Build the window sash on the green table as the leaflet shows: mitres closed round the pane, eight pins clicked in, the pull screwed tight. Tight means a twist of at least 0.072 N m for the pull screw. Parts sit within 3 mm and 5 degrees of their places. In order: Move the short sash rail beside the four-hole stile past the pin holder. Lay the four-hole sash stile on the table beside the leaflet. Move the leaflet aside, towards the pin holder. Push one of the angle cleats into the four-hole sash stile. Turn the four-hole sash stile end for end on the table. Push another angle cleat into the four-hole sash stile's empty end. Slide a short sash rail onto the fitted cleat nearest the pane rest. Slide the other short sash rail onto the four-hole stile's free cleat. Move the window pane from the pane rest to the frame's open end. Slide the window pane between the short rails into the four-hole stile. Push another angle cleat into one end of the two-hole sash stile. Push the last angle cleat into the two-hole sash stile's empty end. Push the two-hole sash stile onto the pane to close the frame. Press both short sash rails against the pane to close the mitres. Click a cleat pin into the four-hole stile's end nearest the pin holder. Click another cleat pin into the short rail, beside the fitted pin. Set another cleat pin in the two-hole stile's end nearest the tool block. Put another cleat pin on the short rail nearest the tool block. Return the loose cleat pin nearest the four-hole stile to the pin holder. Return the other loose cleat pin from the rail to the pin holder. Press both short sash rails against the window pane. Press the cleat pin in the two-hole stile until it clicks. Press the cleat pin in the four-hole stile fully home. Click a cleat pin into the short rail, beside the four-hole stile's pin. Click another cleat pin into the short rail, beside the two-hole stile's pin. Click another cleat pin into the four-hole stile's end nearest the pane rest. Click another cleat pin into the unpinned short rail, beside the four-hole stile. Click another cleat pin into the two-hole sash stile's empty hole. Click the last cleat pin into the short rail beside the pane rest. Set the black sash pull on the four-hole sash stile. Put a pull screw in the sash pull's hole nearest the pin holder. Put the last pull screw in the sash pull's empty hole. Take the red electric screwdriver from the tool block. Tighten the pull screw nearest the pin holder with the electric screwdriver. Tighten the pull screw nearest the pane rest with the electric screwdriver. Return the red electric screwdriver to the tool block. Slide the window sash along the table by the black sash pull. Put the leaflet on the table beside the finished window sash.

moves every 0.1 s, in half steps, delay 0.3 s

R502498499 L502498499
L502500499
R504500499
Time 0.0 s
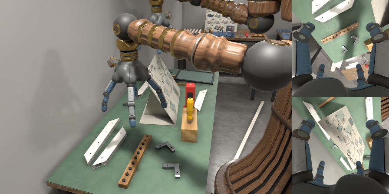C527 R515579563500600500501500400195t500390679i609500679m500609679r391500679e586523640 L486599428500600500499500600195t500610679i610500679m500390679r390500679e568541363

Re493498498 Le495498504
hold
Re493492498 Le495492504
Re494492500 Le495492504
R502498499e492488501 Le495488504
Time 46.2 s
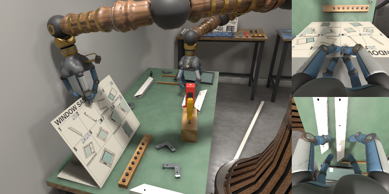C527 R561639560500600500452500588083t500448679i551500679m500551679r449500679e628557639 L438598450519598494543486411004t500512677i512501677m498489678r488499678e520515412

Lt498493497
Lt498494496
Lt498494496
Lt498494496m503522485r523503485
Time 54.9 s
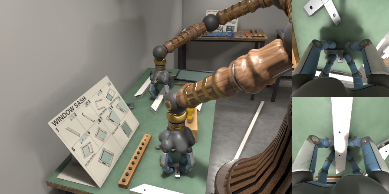C527 R518658559501600502455498589051t500465677i535503677m503535678r465498677e603560612 L524658411500600500574500568048t500533679i533501679m500466678r467500679e580524350

Lt500496500i496500500m500504500r504500500
Lt500495500
Lt500495500i496500500m500504500r504500500
Lt500496500i496500500m500504500r504500500
Lt500496500i496500500m500504500r504500500
Lt500496500i496500500m500504500r504500500
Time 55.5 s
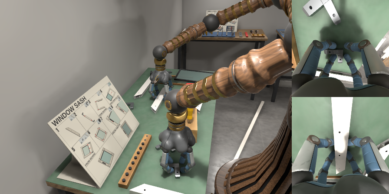C527 R518658559501600502455498589051t500465677i535503677m503535678r465498677e603560612 L524658411500600500574500568042t500530679i531500679m500469678r469500679e580524350

Rt501511495 Lt500496500i496500500m500504500r504500500
Rt501511495 Lt500496500i496500500m500504500r504500500
Rt501511496 Lt500496500i501500500m500499500r499500500
Rt501511496 Lt500495500i501500500r499500500
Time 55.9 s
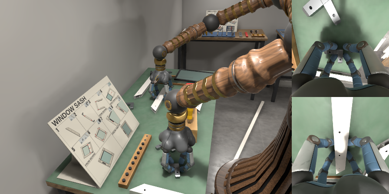C527 R518658559501600503455498589051t500465677i535503677m503535678r465498677e603560612 L524658412500600500574500568033t500525679i526500679m500473678r474500679e580524350

Rt501511496 Lt500499499i496500498m500504498r504500498
Rt501511496 Lt500497498i492500497m500510497r509500497
Rt501511495 Lt500495496i488500495m500515494r512500495
Rt501511495 L503498501t500493496i489499495r511499495
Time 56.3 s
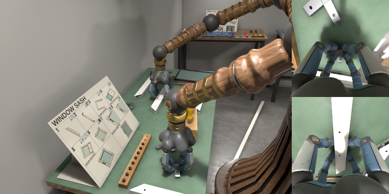C527 R518658559501600503455498589051t500465677i535503677m503535678r465498677e603560612 L524658412500600500574500568028t500521679i526500679m500473679r474500679e580524350

Rt501511496 L503484501500506500500i491498496m500511495r509498496
Rt501511496 L501470502500514500500r508497496
Rt501511496 L498468501500536500500i493497496m500512494
Rt502511496 L494476502500560500500e466458513
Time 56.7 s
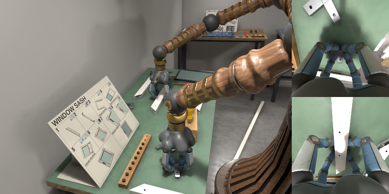C527 R518658559501600503455498589051t500465677i535503677m503535678r465498677e603560612 L524658411500600500574500568025t500520678i521502677m500475678r479502677e580524350

Rt502511496 L492484501500572500500t500496498i494496497m500513494r507496496e458456519
Rt502511495 L492488501500578500500e459458520
Rt502511495 L492488501500580500500e464460518
Rt502511495 L494490500500578500500i494496497e465464520
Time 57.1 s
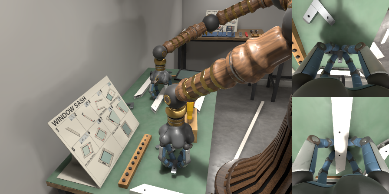C527 R518658559501600502455498589051t500465677i535503677m503535678r465498677e603560612 L523652412500600500589500545025t500519677i520502677m500474679r480502677e577516351

Rt502511496 L494492500500578500500r507496497e464470523
Rt502511496 L492492501500578500500e468472521
Rt502511496 L489490500500578500500i494495497m500514493e466474524
Rt502511496 L492494501500578500500e468476523
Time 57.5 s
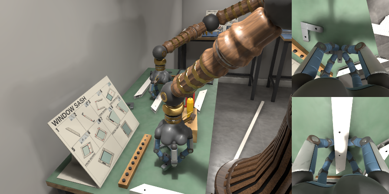C527 R518658559501600503455498589051t500465677i535503677m503535678r465498677e603560612 L520651412500600500599500486025t500519677i520501677m500474679r480501677e569507355

Rt502511496 L492494501500578500500t500497499e480488514
Rt502511495 L494498500500580500500e496510501
Rt502511495 L492500501500580500500
Rt502511495 L494506500500574500500m500515493r507496496e488508507
